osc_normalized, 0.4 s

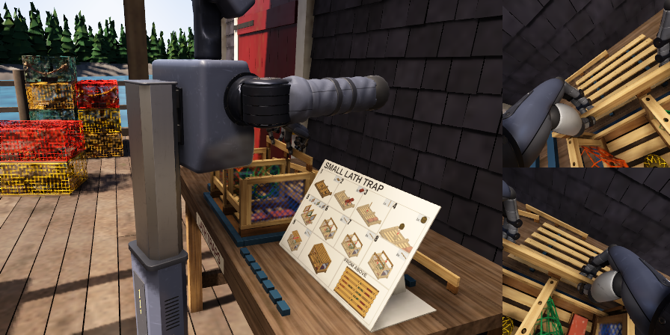R 433 70 248, 10 25 -96, 96 -29 3, 4, tips 15 38 124, 23 56 126, 7 57 125, -10 43 56, -22 42 51. L 481 224 251, -1 -5 -100, -96 29 0, 4, tips 15 -36 125, 23 -54 125, 7 -54 126, -10 -41 57, -22 -41 51. Base. Camera -451 -877 545, 57 77 -27, 81 -59 2

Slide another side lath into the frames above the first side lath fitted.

[0.003, 0.003, -0.051, 0.006, 0.001, -0.001, 1.00, 0.000, 0.000, 0.000, 0.000, 0.000, 0.000, 0.000, 0.000, 0.000, 0.000, 0.000, 0.000, 0.000, 0.000, 0.000, 0.001, 0.001, -0.054, 0.000, 0.000, 0.000, 1.00, 0.000, 0.000, 0.000, 0.000, 0.000, 0.000, 0.000, 0.000, 0.000, 0.002, -0.004, -0.006, 0.000, 0.000, 0.000, 0.000, 0.000, 0.000]
